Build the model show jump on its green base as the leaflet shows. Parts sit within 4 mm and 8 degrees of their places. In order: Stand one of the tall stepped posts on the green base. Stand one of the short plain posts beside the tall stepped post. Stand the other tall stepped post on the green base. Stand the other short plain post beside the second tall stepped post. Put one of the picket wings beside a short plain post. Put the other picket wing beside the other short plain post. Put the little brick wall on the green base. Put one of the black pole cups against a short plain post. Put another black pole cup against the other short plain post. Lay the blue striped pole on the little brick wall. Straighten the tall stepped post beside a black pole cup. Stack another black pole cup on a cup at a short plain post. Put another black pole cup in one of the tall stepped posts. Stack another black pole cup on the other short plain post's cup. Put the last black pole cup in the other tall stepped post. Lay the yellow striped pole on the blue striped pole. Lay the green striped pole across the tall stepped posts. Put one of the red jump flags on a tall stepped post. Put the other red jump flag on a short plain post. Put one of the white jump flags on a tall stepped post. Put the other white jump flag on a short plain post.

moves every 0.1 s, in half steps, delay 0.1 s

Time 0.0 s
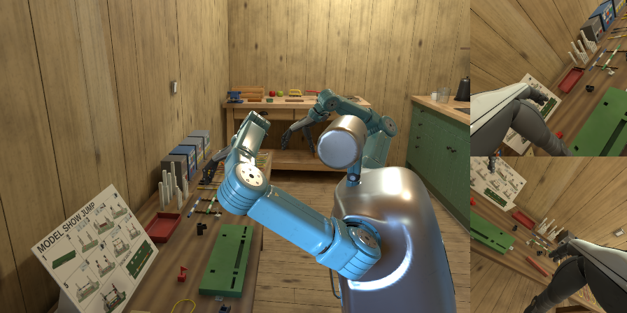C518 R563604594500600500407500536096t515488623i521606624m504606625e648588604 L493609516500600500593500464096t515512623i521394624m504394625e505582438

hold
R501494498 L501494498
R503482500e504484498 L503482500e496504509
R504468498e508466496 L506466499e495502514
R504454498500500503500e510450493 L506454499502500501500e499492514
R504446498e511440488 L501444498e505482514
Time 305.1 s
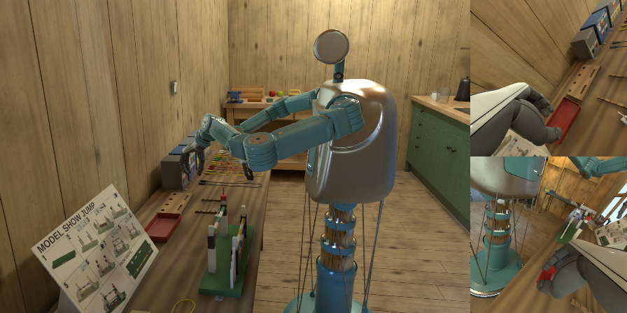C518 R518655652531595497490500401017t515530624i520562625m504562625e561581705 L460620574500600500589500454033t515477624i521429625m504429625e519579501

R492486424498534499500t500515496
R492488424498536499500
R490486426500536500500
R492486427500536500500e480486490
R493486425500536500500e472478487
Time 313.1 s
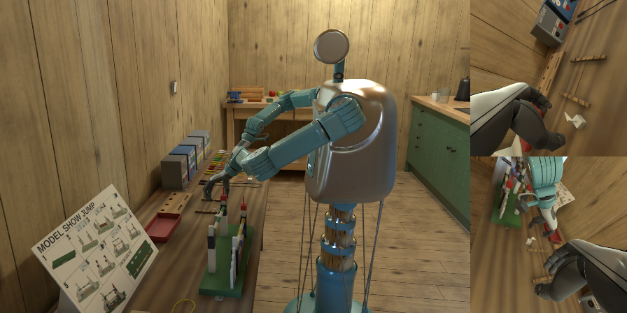C518 R505644647500600500421500439033t515523624i521570625m504571626e570574712 L480663601486595473588500453056t515488624i521418625m504417625e524600532

R500500500 L503512502500500500500
hold
hold
hold
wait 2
L498500499
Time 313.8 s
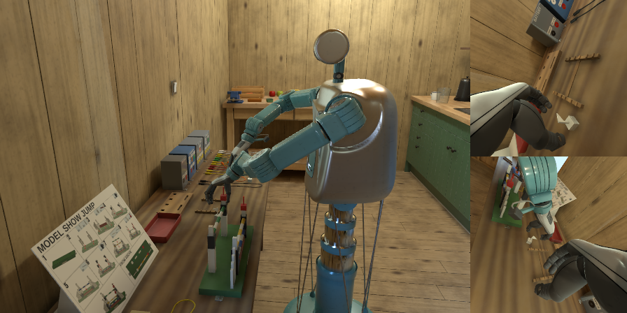C518 R505645647501600500421501439033t515523624i521570625m504571626e570574712 L481666602486595473588500453056t515488624i521418625m504417625e525601534

hold
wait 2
L500516500t501497500i500501500m500501500
L500532500t501492500i500504500m500502500
L502550501499502502500t500497500i500501500m500501500
L502558501t500501500i500501500m500502500
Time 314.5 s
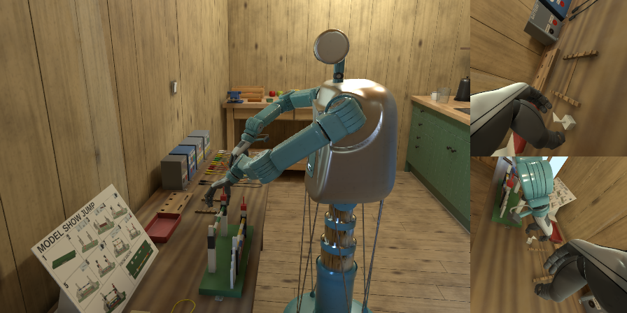C518 R505645647501600500421501439033t515523624i521570625m504571626e570574712 L481671602486595473588500453050t515484624i521420625m504418625e526603535

L501552498m500501500
L500538500
L500520500
L500508500
hold
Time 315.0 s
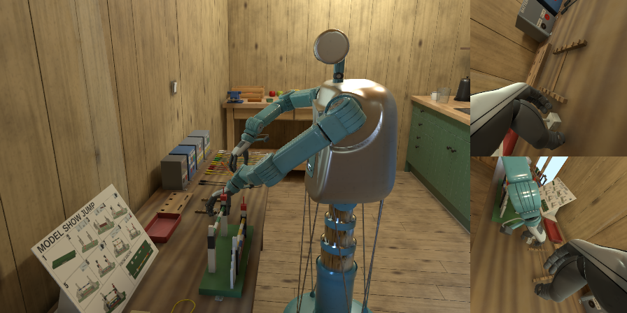C518 R505645647501600500421501439033t515523624i521570625m504571626e570574712 L481681602485595473588500453052t515486624i521420625m504419625e530607539

hold
Lt500497500i500503500m500503500
Lt500495500i500505500m500505500
Lm500505500
Lt500496500i500505500m500505500
Lt500496500i500505500m500505500
Lt500496500i500505500m500505500
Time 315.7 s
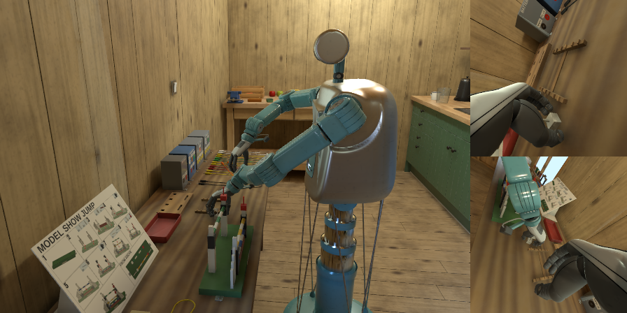C518 R505645647501600500421501439033t515523624i521570625m504571626e570574712 L481681602485595473588500452042t515482624i521425625m504425625e530607539

Lt500496500i500505500m500505500
Lt500496500i500505500m500505500
Lt500496500i500505500m500505500
Lt500496500i500505500m500505500
Lt500495500i500505500m500505500
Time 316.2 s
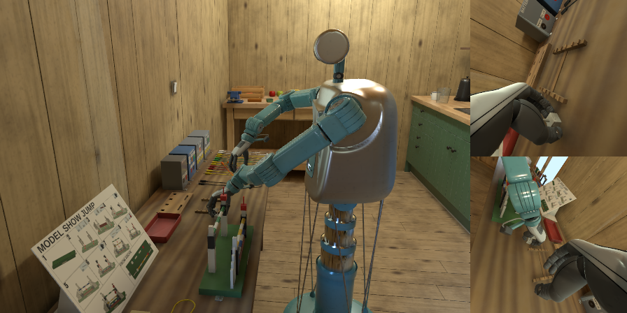C518 R505645647501600500421501439033t515523624i521570625m504571626e570574712 L481681602485595473588500452029t515476624i521433625m504433625e530607539

Lt500495500i500505500m500505500
Lt500495500i500505500m500505500
Lt499500500i500501500m500505500
Lt500494499i500504499m500502499
Lt501488496i500507497m500502498
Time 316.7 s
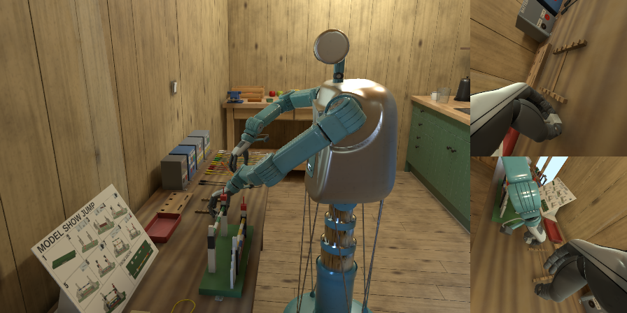C518 R505645647501600500421501439033t515523624i521570625m504571626e570574712 L481681602485595473588500452019t515473625i521438626m504439626e530607539

L500498500t501482494i500510496m500503497
L500490500t501483495i500509497m500504498
L500478500i500510497m500506498e488488493
L500466500i499511497e484482488
L498460499
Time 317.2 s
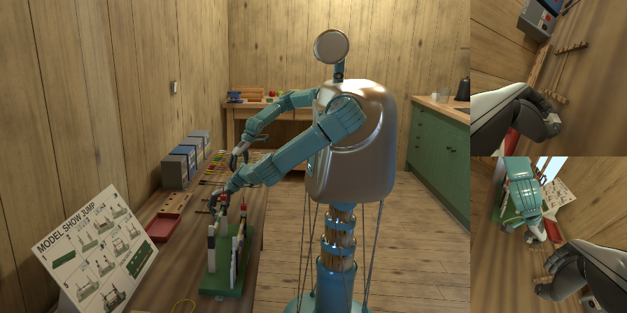C518 R505645647501600500421501439033t515523624i521570625m504571626e570574712 L481679602485595473588500452017t515470624i521438625m504438625e529606538

L498464499
L500474500
L500486500
hold
hold
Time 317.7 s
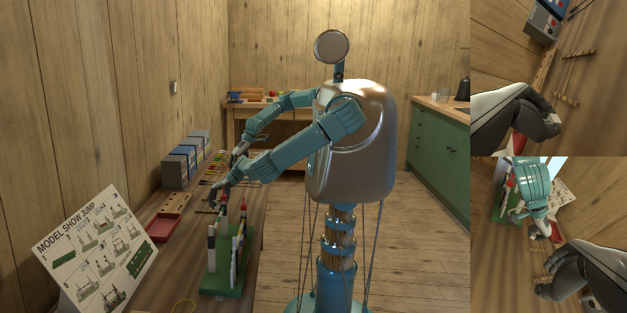C518 R505645647501600500421501439033t515523624i521570625m504571626e570574712 L481671602485595473588500452017t515471624i521439626m504439625e527603535

hold
hold
hold
L502502501
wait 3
L499484492500496500500
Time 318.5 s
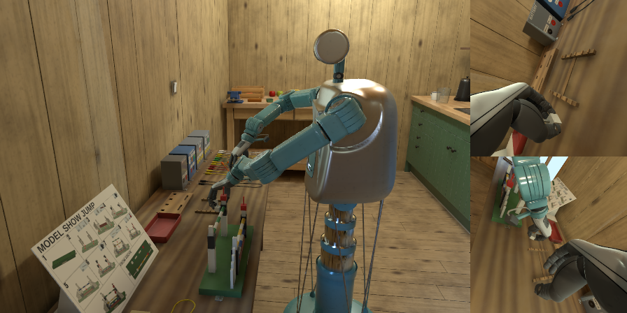C518 R505645647501600500421501439033t515523624i521570625m504571626e570574712 L481671602485595473588500452017t515471624i521439626m504439625e527603536

L494468481500490500500
L487454458500474500500
L480446433500458500500
L475446409499448502500e485480459
L472448397497444500500e485480456
